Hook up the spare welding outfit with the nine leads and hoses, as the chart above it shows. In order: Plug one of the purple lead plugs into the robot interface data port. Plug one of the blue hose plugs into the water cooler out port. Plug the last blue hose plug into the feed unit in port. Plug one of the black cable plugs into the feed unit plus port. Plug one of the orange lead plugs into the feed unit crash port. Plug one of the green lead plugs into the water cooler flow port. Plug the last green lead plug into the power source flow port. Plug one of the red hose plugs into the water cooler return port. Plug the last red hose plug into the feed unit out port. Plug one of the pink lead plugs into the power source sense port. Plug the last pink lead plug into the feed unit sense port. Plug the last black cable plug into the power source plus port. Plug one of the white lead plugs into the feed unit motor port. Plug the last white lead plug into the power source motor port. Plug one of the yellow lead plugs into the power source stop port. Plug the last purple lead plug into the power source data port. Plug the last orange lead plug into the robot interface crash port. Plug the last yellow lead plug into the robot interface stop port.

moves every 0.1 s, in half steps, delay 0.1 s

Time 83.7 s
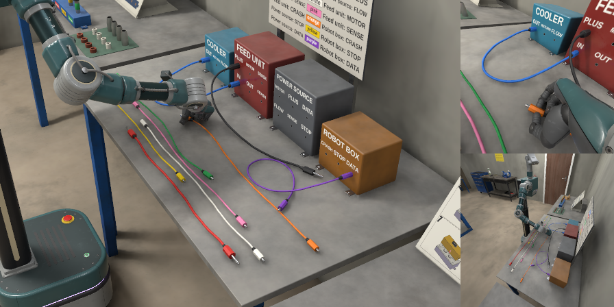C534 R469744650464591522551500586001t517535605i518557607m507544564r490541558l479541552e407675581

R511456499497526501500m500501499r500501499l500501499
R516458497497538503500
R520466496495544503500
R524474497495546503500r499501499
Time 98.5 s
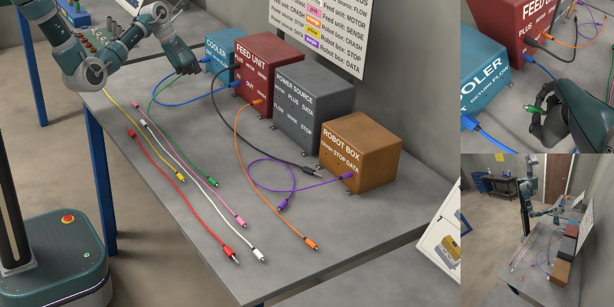C534 R473730699516590541557526422001t518534606i522557608m507545562r490544556l478542551e402696633

R551532504501524503500t503517490i500484490e540478527
R531528508500510500500t503519488i499482487e529484513
R513514506t503521487i503481487e515490505
Rt503523485i505479485e506496500
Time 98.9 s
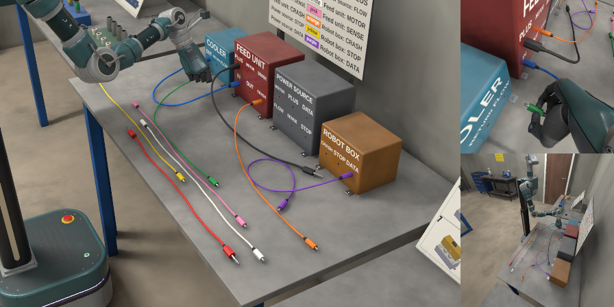C534 R482736699519590540547527416001t519535605i519557608m507545562r490544556l478542551e408693636

Rt503521487i505481487
Rt502517490i503484490m500501499r500500499l500500499
R497500501t502513493i503488493m500501498r500501498
R499500504t501510495i502490495m500500499r500500499
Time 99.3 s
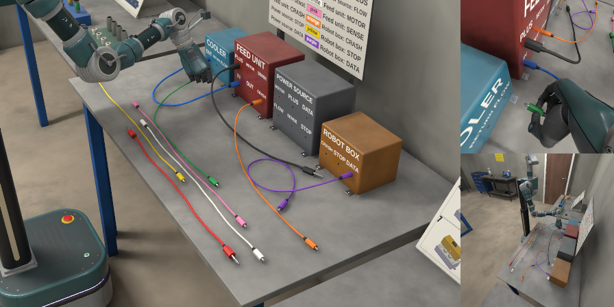C534 R482736699519590540547527416001t519535606i518557608m507546562r490544555l478542550e408693636

R513500511499496502500
R526498519499490504500m500500501l500500501
R531498520499488504500
R526498517499490502500
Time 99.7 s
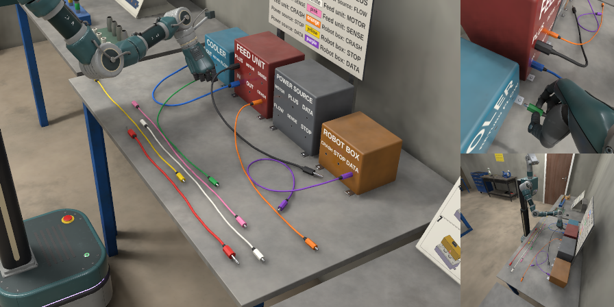C534 R485736702516590540551528418002t519535606i519557608m507545562r490544555l478542550e410691638

R512498508
hold
R496498499498500499500
hold
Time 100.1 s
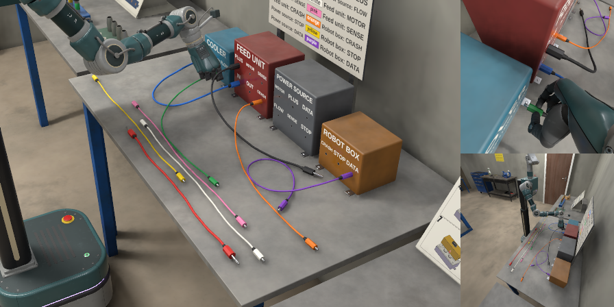C534 R488736703514591540553528420002t519535606i519557608m507546562r490544555l477542551e413689641

R497500501500500500500
R499500502
R503498503500502500500
R506496506500504500500
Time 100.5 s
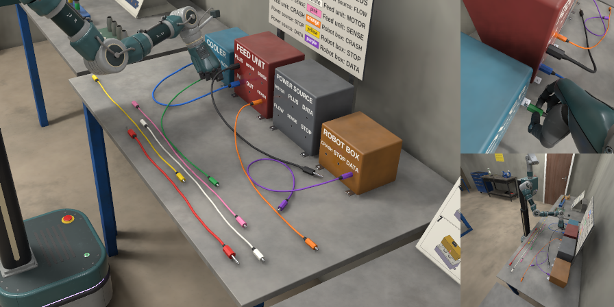C534 R489736704514591540553528420002t519535606i519557608m507546562r490544555l477542551e413689641

R508498507
R508498507
R505498504
R503496503t501511494i502488492m500499501r500500501
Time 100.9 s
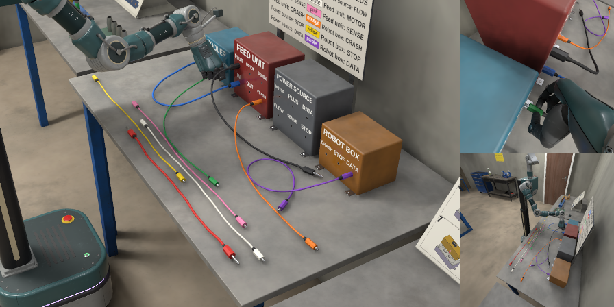C534 R490736705514591540552528419002t519535606i519557608m507546562r490544555l477542551e414688643

R503496505500502500500t502514493i503486491
R504496508500506500500t502516491i502484488
R505492512t502518489i501482486
R505492510500504500500t503521488i504480486
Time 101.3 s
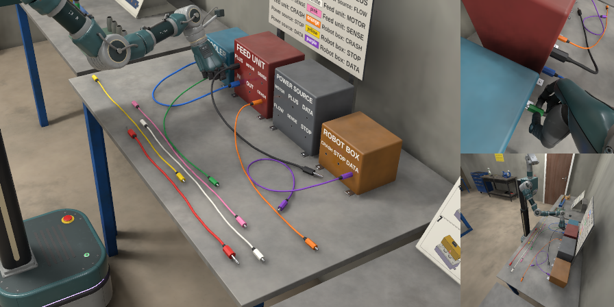C534 R491736705515591539549528418001t517535605i519557608m507545563r490544556l478542551e415687645

R505494512501504498500t504522486i505479484
R507496513501504498500
R507496513501504498500
R507496511
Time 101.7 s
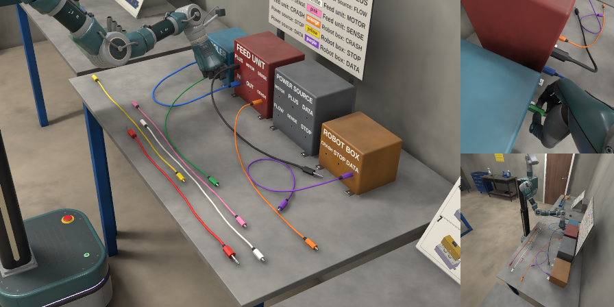C534 R491736706516591539547528416000t517535605i518557607m507545563r490544556l478542551e415686647

R510496509500502500500
R512494508500502500500
R512492510
R511490512501502498500
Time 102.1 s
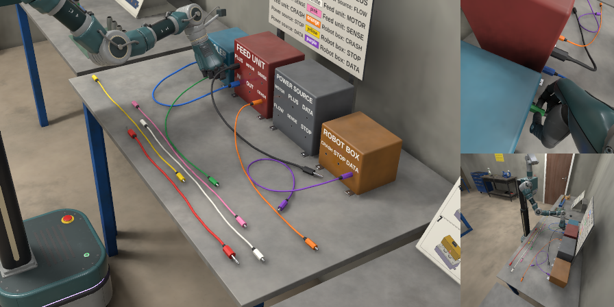C534 R492736706516591538545528415000t516536605i518557607m507545563r490544556l478542551e415686648

R511492512
R507496511
hold
hold
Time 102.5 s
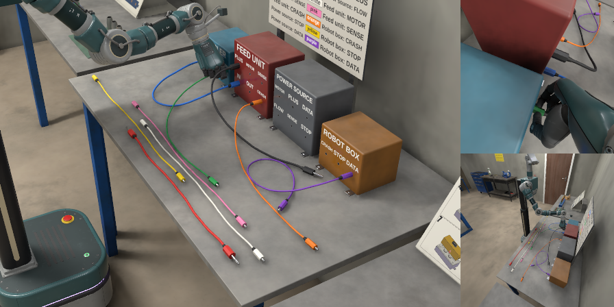C534 R493735706517591538544527414000t516536605i518557608m507545563r490544556l478542551e416685649

R502498507t503517490i504483489
R499500502500500500500t501506497i501493497
R497500501t500499500i500500501
R497496501t500499500i500501500
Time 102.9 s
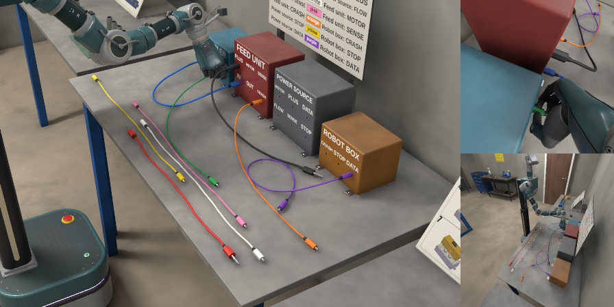C534 R493735706517591538543528414001t516535605i518558608m507545563r490544556l478542551e416686649

R494476494t500498500i500501499
R483452480500502500500t500497500i500501499e503504471
R459436451498512499500t500494501i499506499m500500502r500499501l500499501
R436436425497522497500t500494501i499508500m500499506r500500503l500499503
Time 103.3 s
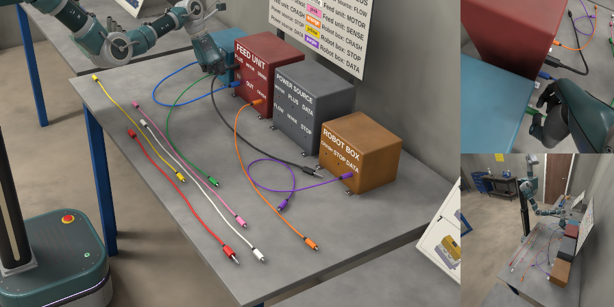C534 R491729703518591538542527414005t516532605i518560607m507545563r490544556l478542551e416686646

R421442410495530496500t501496501i499506500r500499504l501499504
R423450404495534496500t501498500m500500506r500498507l501498506
R439460407495532496500t501499500m500500506l501499503e438536476
R456468406495530496500r500500503e399546533
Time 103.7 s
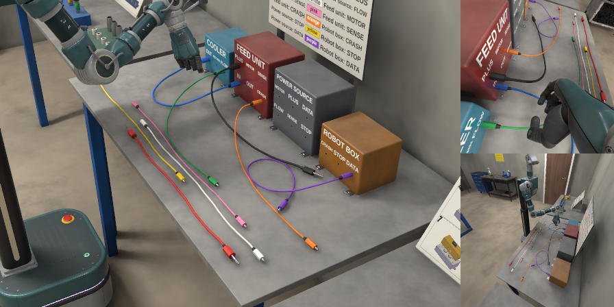C534 R476717684528591531523524406013t517527606i517567608m507544570r490541562l478540556e408693633

R472480397494534498500r500500502l500500502e398540552
R489488381492538500500e433520531
R511494371490540499500e475506507
R526498372490540499500r500499501e501500498
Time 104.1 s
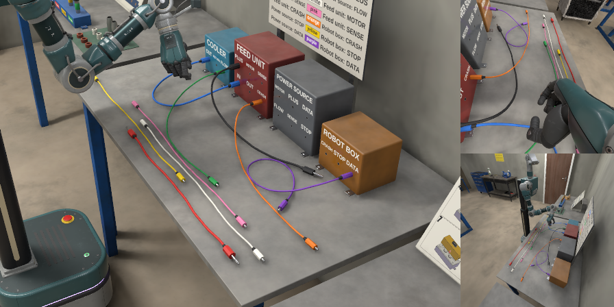C534 R472713660535591520500521402013t517527606i517567608m507544574r490541565l478540558e390700639

R533500374490540499500l501499501
R535500377490540497500
R533500376490542497500
R533498376490540499500e544486466
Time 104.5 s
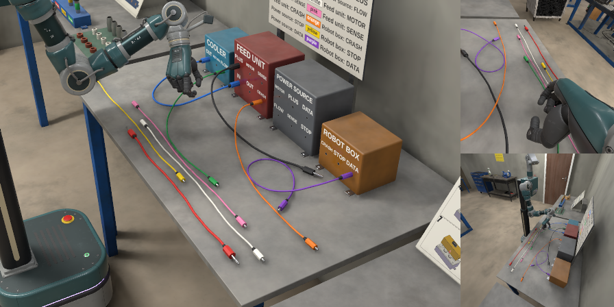C534 R480713629540592501468515406013t517527606i517567608m507544574r490540566l479539559e394699635

R533498376491540501500e550480461
R533498376491538501500e552478468
R532502378492536500500e552476489
R530508379491536501500e553472510
